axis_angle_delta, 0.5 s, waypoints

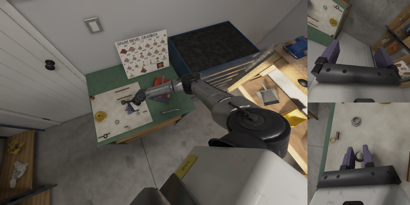R 496 -70 883, 11 73 -67, 99 -14 0, 24. L 487 395 1433, 0 0 -100, 0 100 0, 94. Base. Head -45 68. Camera 200 -40 1628, 26 -26 -93, -71 -71 0

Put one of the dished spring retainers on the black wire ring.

right position: -1.5 -16.1 12.8; rotation: 0.01 0.02 1.00 11.5; gripper: 1.6
left position: 0.0 0.0 0.0
base: 0.0 0.0 0.0
